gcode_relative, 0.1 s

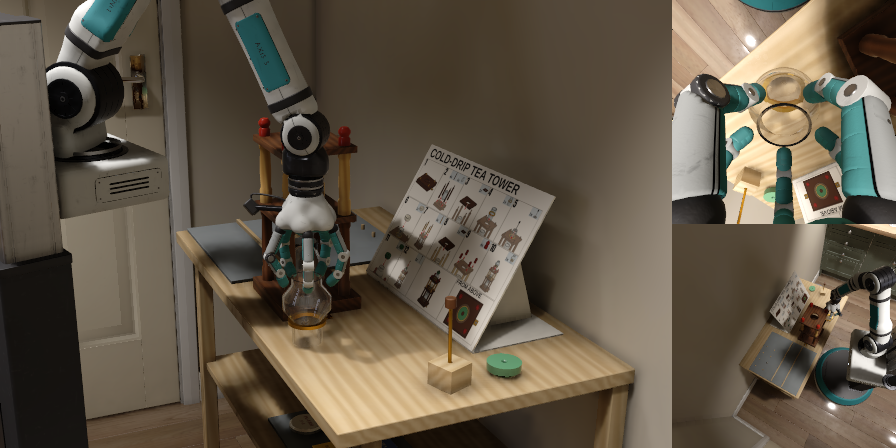R 308 -313 127, 0 0 -100, 96 -27 0, 67, tips 0 -41 147, 40 -13 146, 25 34 147, -25 34 147, -40 -13 147. Base. Camera -581 -1522 715, 59 75 -31, 79 -62 0

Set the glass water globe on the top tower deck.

G91 G1 X-0.4 Y0.3 Z-0.5 A0.0 B0.0 C0.0 S46.8
M100 (thumb) 0.0 3.8 0.0
M100 (index) -3.4 2.0 0.0
M100 (middle) -2.0 -2.7 0.0
M100 (ring) 1.9 -2.9 0.0
M100 (little) 3.5 1.8 0.0
